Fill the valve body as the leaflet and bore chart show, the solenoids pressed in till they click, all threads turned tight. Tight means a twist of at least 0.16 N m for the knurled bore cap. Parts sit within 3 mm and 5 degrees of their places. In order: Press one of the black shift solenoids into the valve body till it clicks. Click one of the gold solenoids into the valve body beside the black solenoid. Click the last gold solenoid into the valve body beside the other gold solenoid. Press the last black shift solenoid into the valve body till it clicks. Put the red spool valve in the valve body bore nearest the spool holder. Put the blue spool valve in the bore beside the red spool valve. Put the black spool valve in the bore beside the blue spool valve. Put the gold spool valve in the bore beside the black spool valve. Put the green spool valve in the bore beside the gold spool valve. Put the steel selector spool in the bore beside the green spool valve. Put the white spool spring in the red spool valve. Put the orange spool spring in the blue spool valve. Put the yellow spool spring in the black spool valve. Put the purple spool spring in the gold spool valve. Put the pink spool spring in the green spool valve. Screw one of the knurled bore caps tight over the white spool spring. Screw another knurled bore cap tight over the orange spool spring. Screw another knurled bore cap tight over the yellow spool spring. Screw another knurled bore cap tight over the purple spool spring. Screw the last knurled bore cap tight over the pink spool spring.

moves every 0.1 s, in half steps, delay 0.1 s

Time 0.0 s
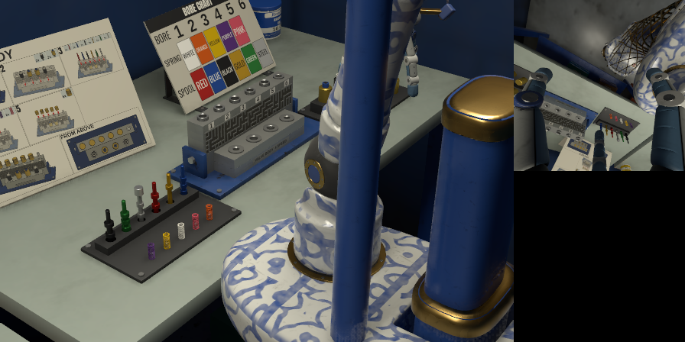C531 R559657598501600500439500421142t500418647i571541647m429541647e548581518

hold
R500500502t500506500i495497500m505497500
Rt500512500i490494500m510494500
R500500504t500511500i490494500m510494500
R500500502t500509499i491495499m509495499
Rt500506500i491495500m509495500
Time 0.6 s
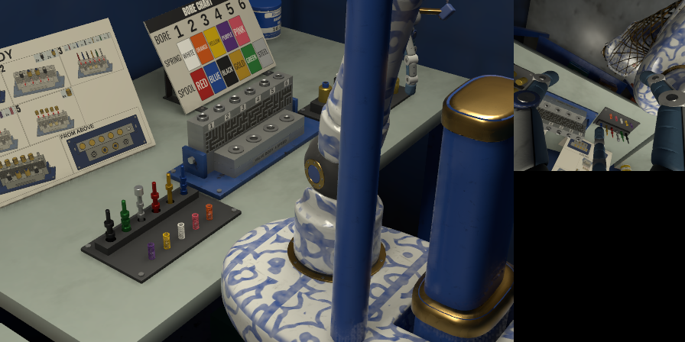C531 R559657598501600500439500421124t500430647i560535647m440535647e548581518

Rt500505500i490495500m510495500
Rt500506500i490494500m510494500
Rt500507500i490494500m510494500
Rt500508500i490494500m510494500
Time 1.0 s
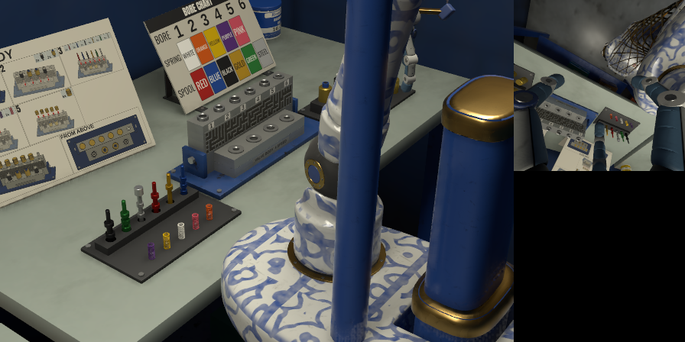C531 R559657598501600500439500421101t500438647i549528647m451528647e548581518

Rt500508500i490494500m510494500
Rt500508500i490494500m510494500
Rt500508500i490494500m510494500 B500497500
Rt500508500i489494500m511494500 B500492500
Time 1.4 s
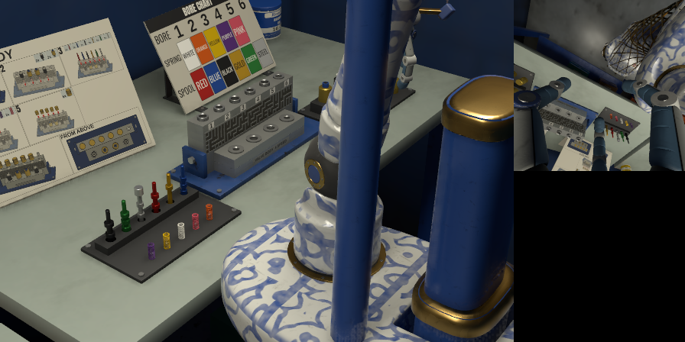C531 R559657598501600500439500421076t500448647i537521647m463521647e548581519

Rt500511500i489494500m511494500 B500485500
Rt500512500i489494500m511494500 B500478500
Rt500512500i489494500m511494500 B500472500
Rt500512500i495497500m505497500 B500466499
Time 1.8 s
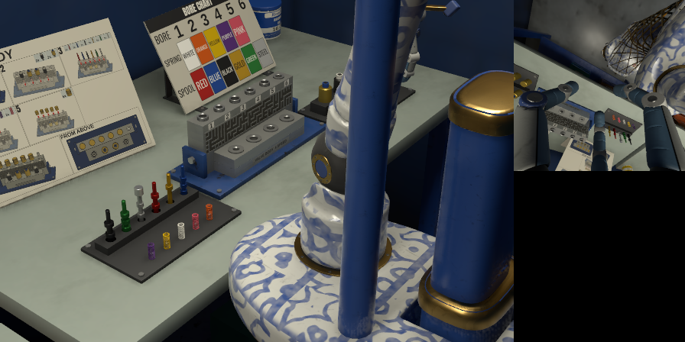C531 R562657603501600500439500421052t500459647i526515647m474515647e552581523

Rt500513500i495497500m505497500 B500461499
Rt500513500 B500457500
Rt500505498i490494496m510494496 B499453500
Rt500501500i499499500m501499500 B499450499
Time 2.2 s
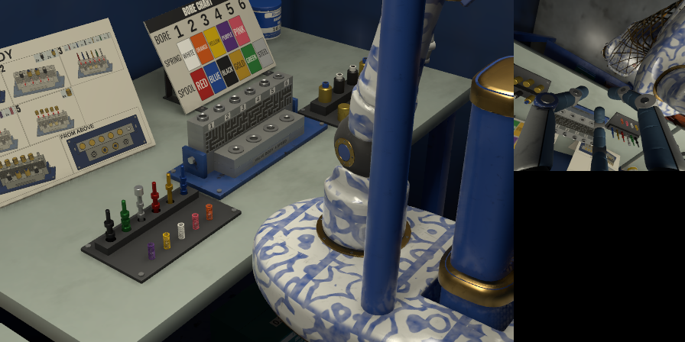C531 R573657616501600500439500421030t500475647i519511647m481511647e562581536

Rt500502500 B500448499
B500448500
Ri502501500m498501500 B500449500
B500450499
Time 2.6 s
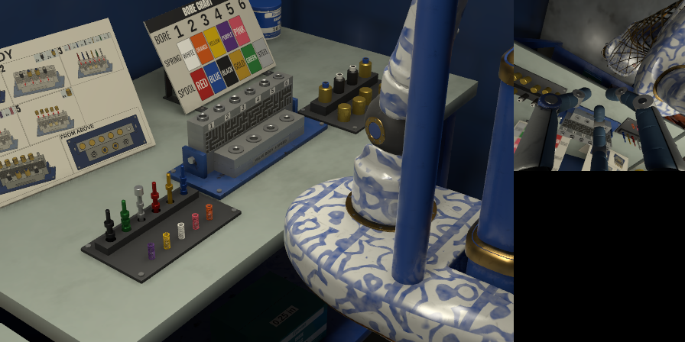C531 R587657634501600500438500421025t500478646i517510647m483510647e576581554

B500451499
B500454499
B499459500
B499464500
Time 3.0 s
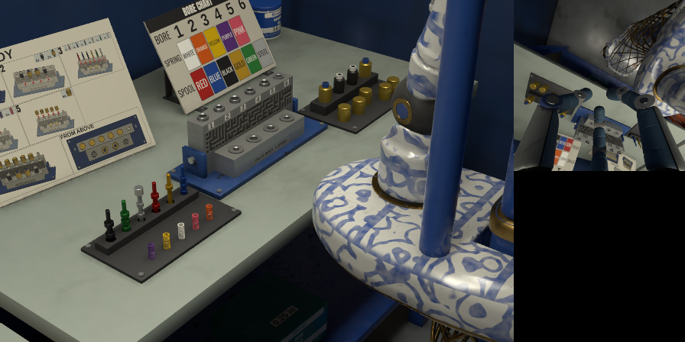C531 R602657653501600500438500421026t500479646i518510646m482510646e592581574

B500470499
B500475500
B500482500
B500489500
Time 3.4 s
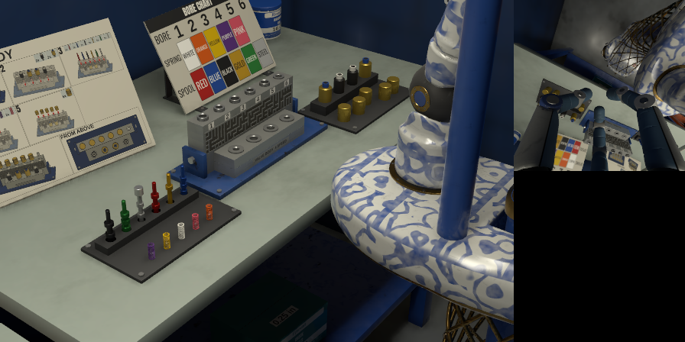C531 R610657663501600500438500421026t500479646i518510646m482510646e599581583

hold
hold
hold
hold
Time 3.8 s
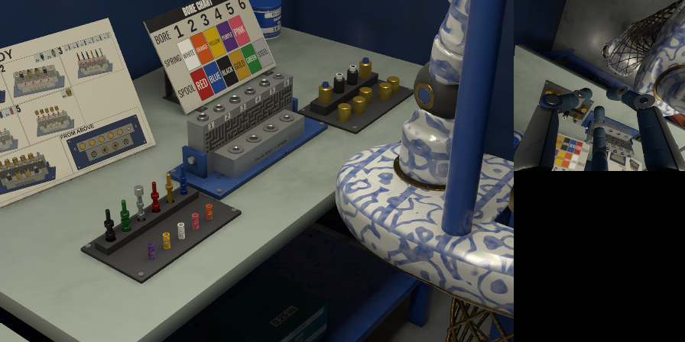C531 R611657664501600500438500421026t500479646i518510646m482510646e600581584

hold
R496498506500504500500
R490496520502512496500
R480496538504524494500
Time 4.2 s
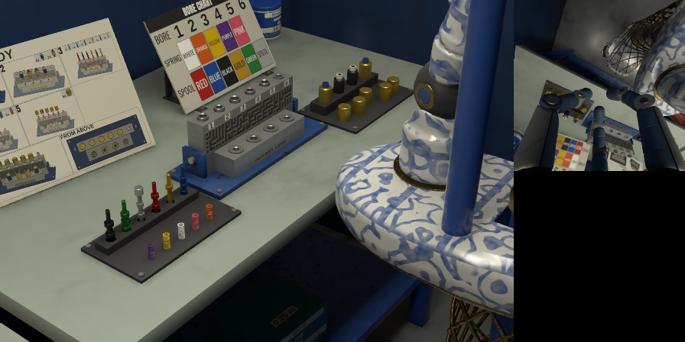C531 R611657665501600500436501423026t500479646i518510646m482510646e598581586

R466498558504536492500
R454504576506546492500
R438514592510554492500
R427528600512560492500
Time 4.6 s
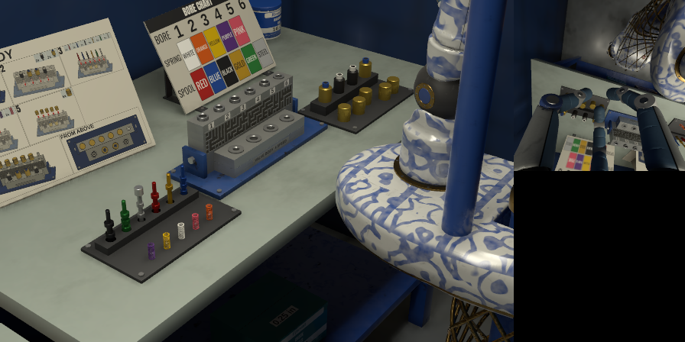C531 R602658679508600502417508445026t500479646i518510646m482510646e588580600

R413544606512566496500e435516600
R401564607512568502500e439526604
R397584599510570506500e443538604
R392598589510568508500e449548600
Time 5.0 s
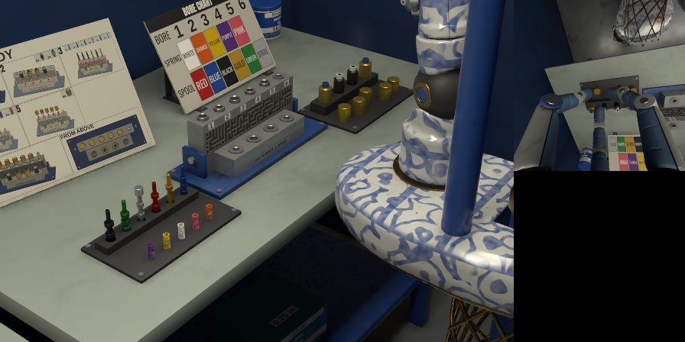C531 R585667699512599504402512486026t500479646i518510646m482510646e576583617

R398606575508566510500e456552592
R406604559504562514500e464554582
R416598542502554514500e474552568
R430586528500546514500e482546554
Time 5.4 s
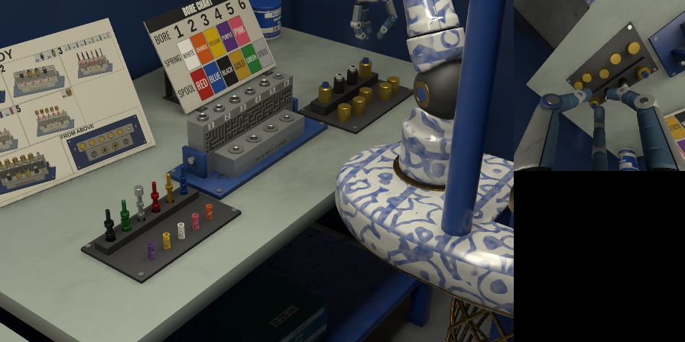C531 R560693716507600502409505541026t500479646i518510646m482510646e564598643

R448566518500536512500e488536540
R468542510500524508500e494522524
R484520504
R496506500502502502500
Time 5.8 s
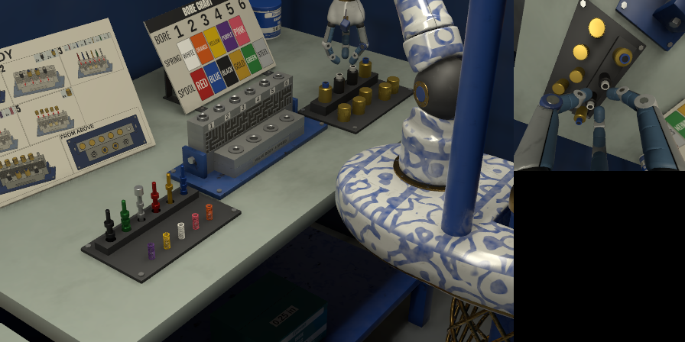C531 R550706720501600499421501562026t500479646i518510646m482510646e562604649

hold
hold
hold
hold
hold
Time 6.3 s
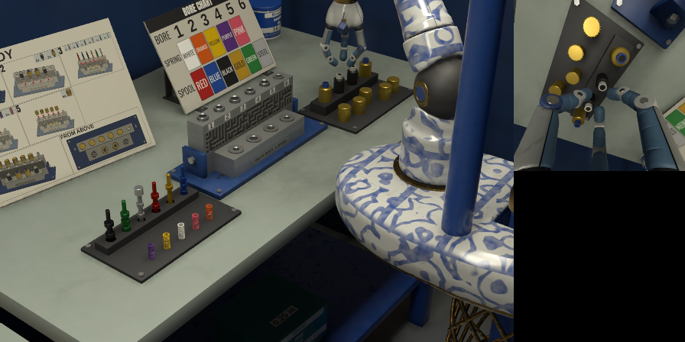C531 R550706720500600500421500562026t500479646i518510646m482510646e562604649

hold
R496512498
R494524496
R494532496
R496532496
R498524498
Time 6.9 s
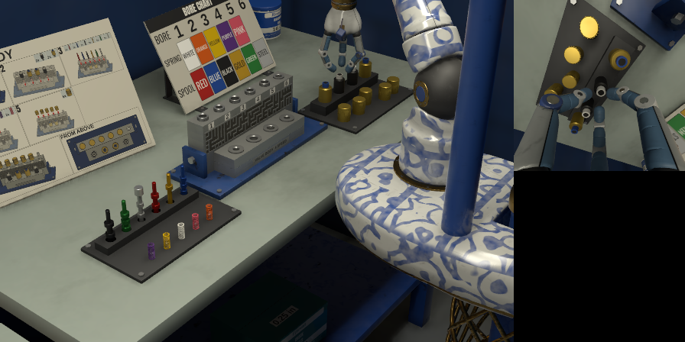C531 R549711719500600500421500562026t500479646i518510646m482510646e561605650

R500514498t500502500i498499500m502499500
R500508500t500505500i496498500m504498500
hold
Rt500505500i496498500m504498500
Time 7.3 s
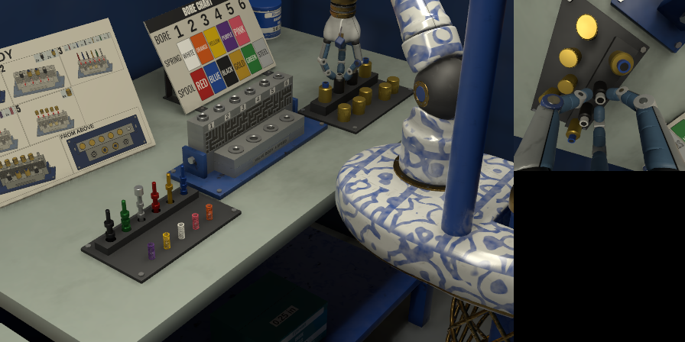C531 R549715719500600500421500562022t500481646i517510646m483510646e561607651

Rt500505500i496498500m504498500
Rt500505500i496498500m504498500
Rt500505500i500499500m504497500
Rt500503499i496497498m504498498
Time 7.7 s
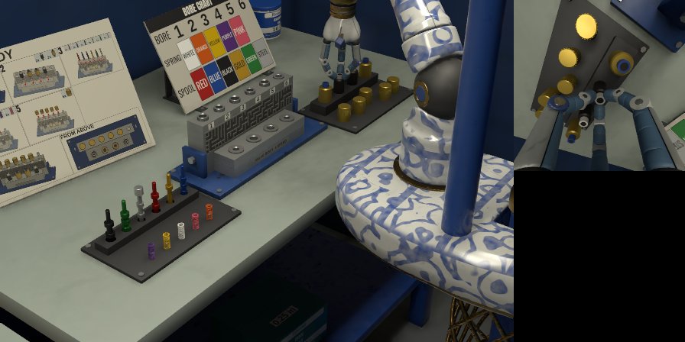C531 R549715719500600500421500562013t500487647i514508647m487508647e561607651

Rt500506496i490494494m509495494
R500498500t500507496i489494494m510494494
R500482500t500507496m509495495
R500462500
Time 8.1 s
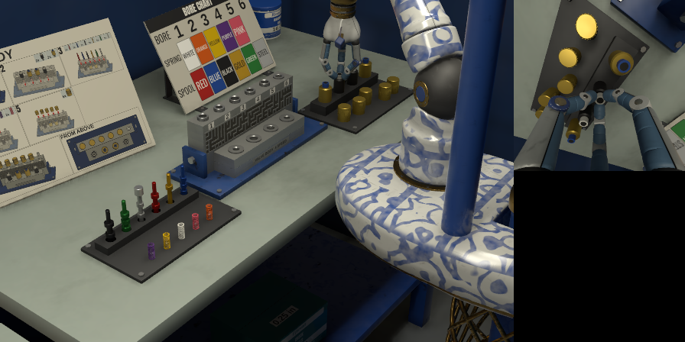C531 R549713719500600500421500562011t500487646i513507646m488507646e561606651

R500446498
R498436494m509495495
R488432482498498500500t500508496i488493494m510494494
R478436468t500509495i487492493m512493493
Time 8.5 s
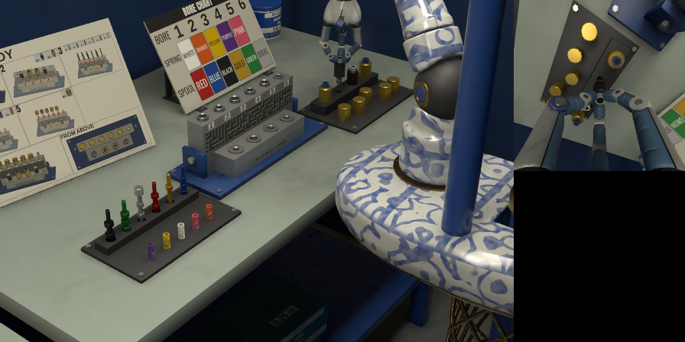C531 R548700717500600500421500561011t500488646i513507646m488507646e562600645

R466450452t500510495i487492492
R456464440
R448476430
R442488424
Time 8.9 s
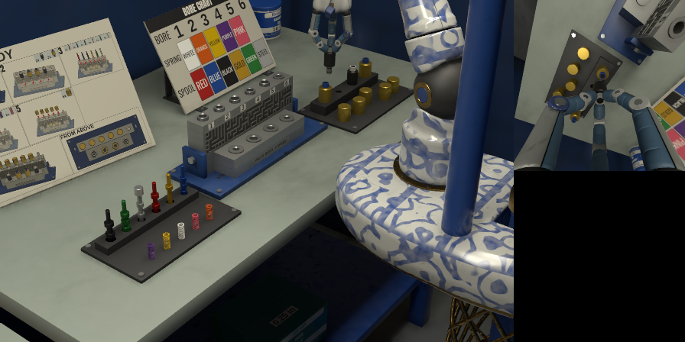C531 R538691704500600500421500561011t500488646i512507646m488507646e562593634

R440496420
R440502418498502502500
R438506416
R436506414
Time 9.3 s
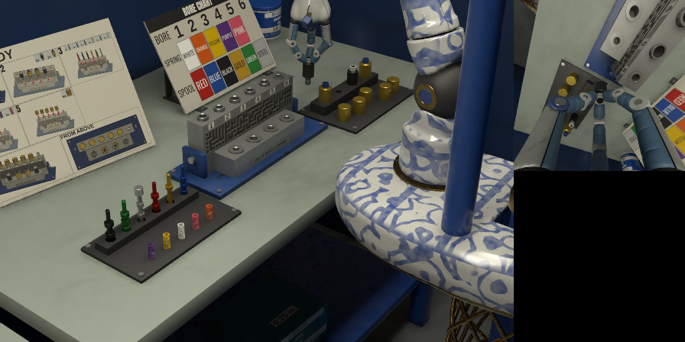C531 R525692686500600500421500562011t500488646i512507646m488507646e560589624

R434506414
R438506414
R438506416
R436506416
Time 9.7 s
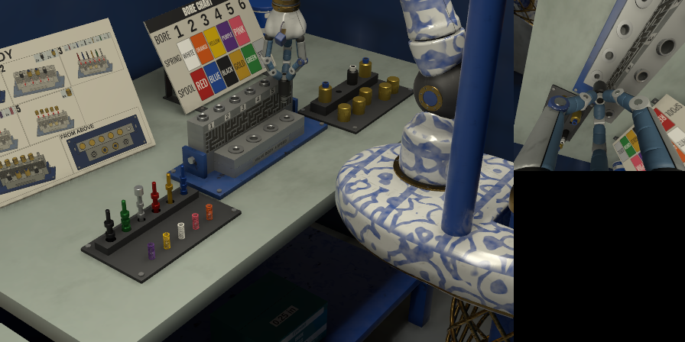C531 R511693667500600500421500562011t500488646i512507646m488507646e558587616

R436506416
R436506416
R438506414
R440506418
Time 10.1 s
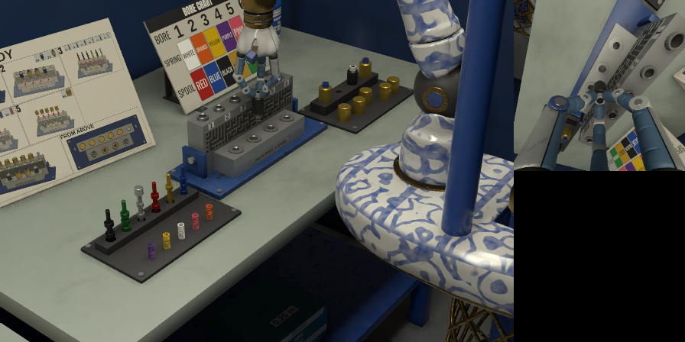C531 R497695648500600500421500562011t500488646i512507646m488507646e554587610

R450512432
R462518448
R478518472
R492516492
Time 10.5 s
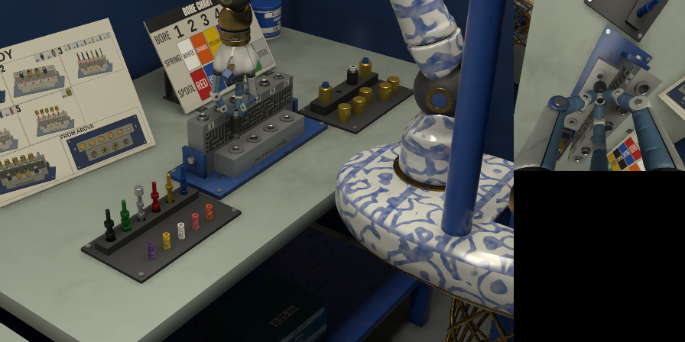C531 R488698636500600500421500562011t500488646i512507646m488507646e549588608

R500510500
R502502500
hold
hold
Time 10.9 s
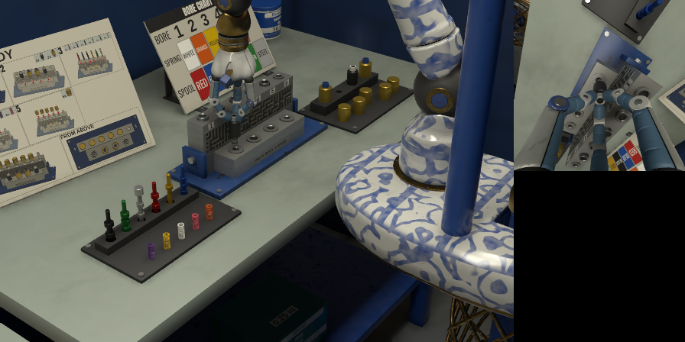C531 R488700636500600500421500562011t500488646i512507646m488507646e549589608

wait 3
R500502500
R502506498
R502508498500500498500
R502508498
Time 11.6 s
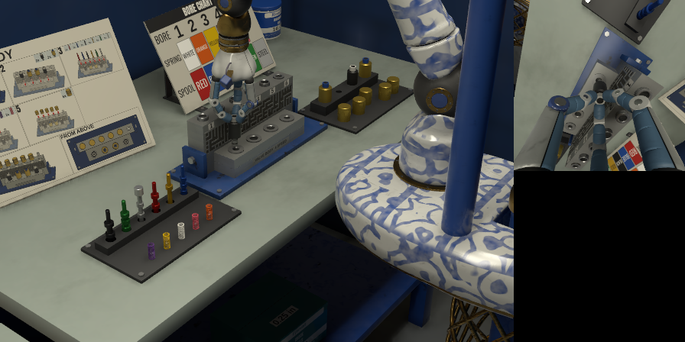C531 R488701636500600500421500562011t500488646i512507646m488507646e548589609

R500508500
R500508500
R500510500
R502510500
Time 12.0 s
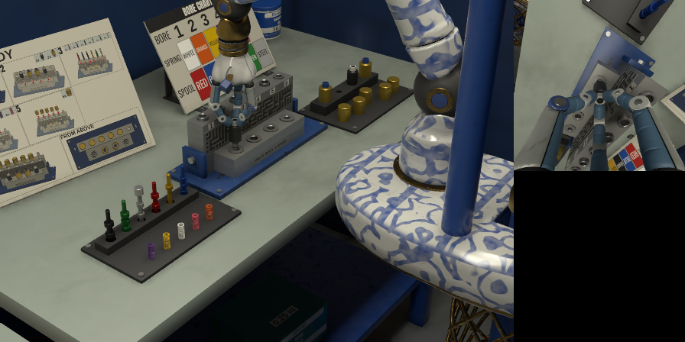C531 R488703636501600500421501562011t500488646i512507646m488507646e547590609

R502508500
R500508500
R500510500
R500510500
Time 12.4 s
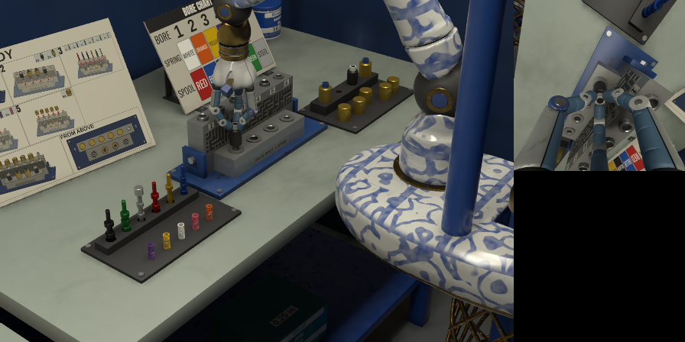C531 R489705636501600500421501562011t500488646i512507646m488507646e546590610

R500508500
R500508500
R500508500
R500510500
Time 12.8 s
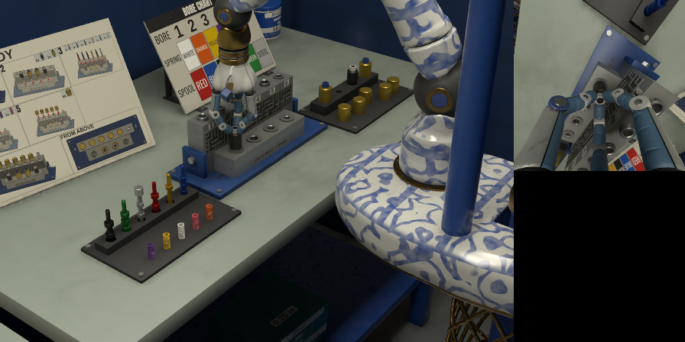C531 R489707636501600500421501562011t500488646i512507646m488507646e545591610

R500508500
R500498500
hold
hold
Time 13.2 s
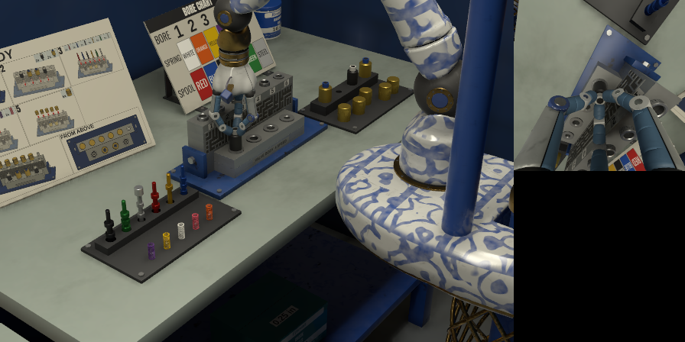C531 R488707636501600500421501562011t500488646i512507646m488507646e545591610

hold
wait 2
R502504500
R502510500
R500514500i488493494
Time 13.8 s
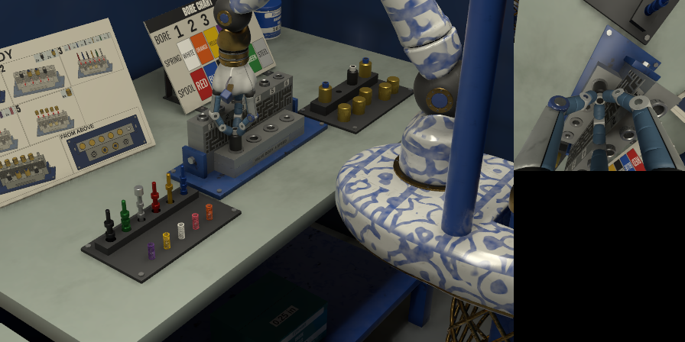C531 R489708636500600500421500562011t500488646i512507646m488507646e545591610

R500516500
R500518500i487493493
hold
hold
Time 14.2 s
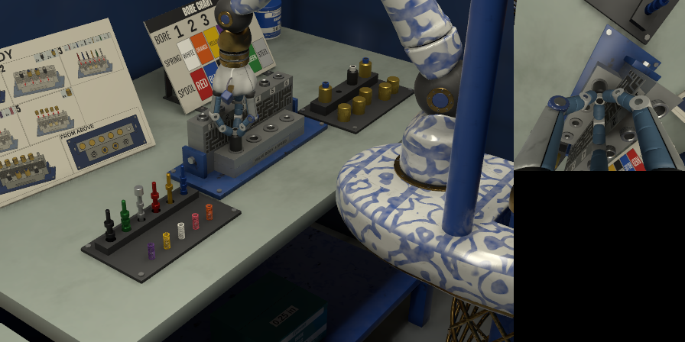C531 R488708636500600500421500562011t500487646i512507645m488506645e544591610

hold
R502510500
R502504500
R500500500
R500496500
hold
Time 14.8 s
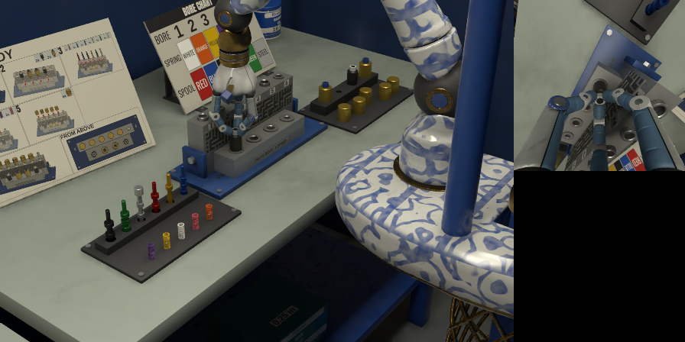C531 R489708636501600500421501562011t500487646i512507646m488507646e545591610

hold
Rt500507497i490494495m510494495
Rt500502499i497498499m503498499
Rt500499500i501500500m499500500
Rt500499500i501501500m499501500
Rt500499499i501501499m499501499
Rt500498499i502501499m498501499
Rt500497500i503502500m497502500
Rt500497500i502501500
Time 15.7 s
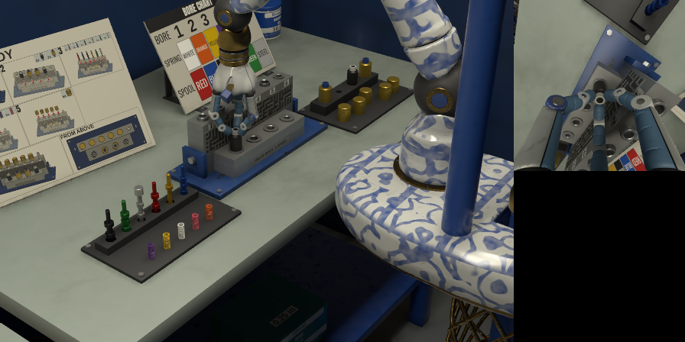C531 R489707636500600500421501562017t500484646i515508646m486508646e545591610

R500498500t500497501
R500482500i501500500
R500464500t500498500
R502450500i501501501m499501501
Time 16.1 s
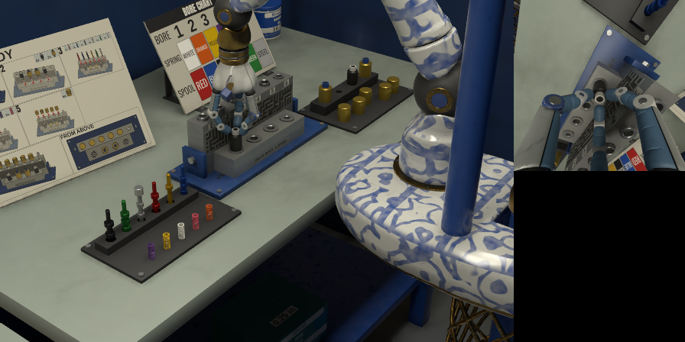C531 R488705636500600500421501562022t500481647i517509646m484509646e547590609

R502442500t500498500i501501501m498501501
R504436504
R510436512
R522446530
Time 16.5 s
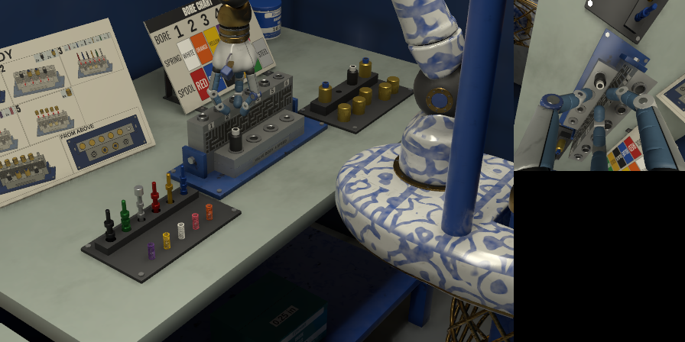C531 R489692636500600500421500562025t500479647i518510647m482510647e554586607

R534458546
R544476560
R550494568
R552508574
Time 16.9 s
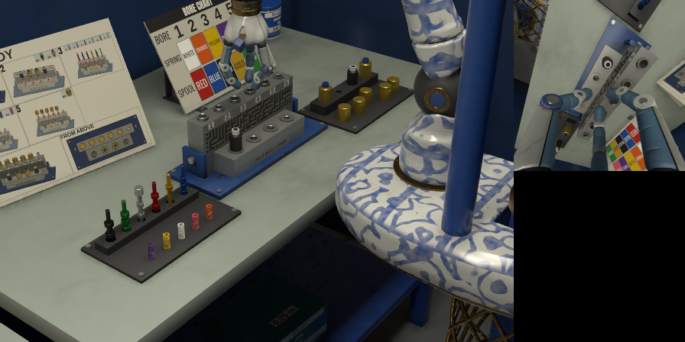C531 R496684646500600500421500562025t500479647i518510647m482510647e559585608

R554516578
R556524578
R558528578
R558528580
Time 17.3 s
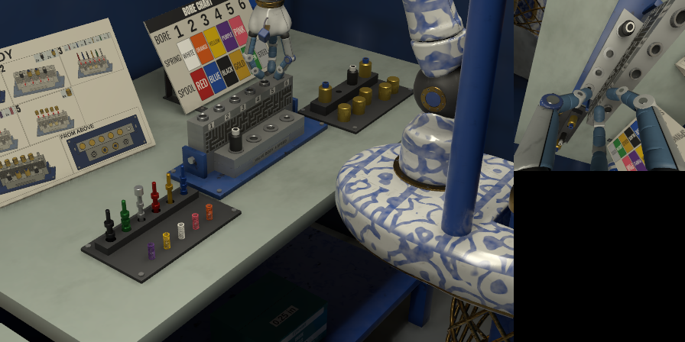C531 R509688665500600499421501562025t500479647i518510647m482510647e560586615

R558526580
R558528580
R558528580
R556526578
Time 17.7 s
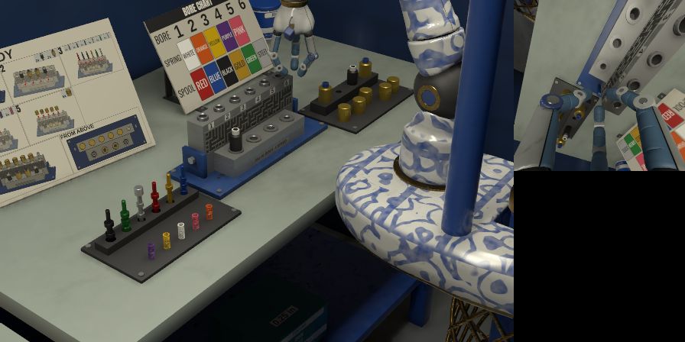C531 R521694680500600499421501562025t500479647i518510647m482510647e559589622

R556526578
R556530578
R554532574502498502500
R542536556
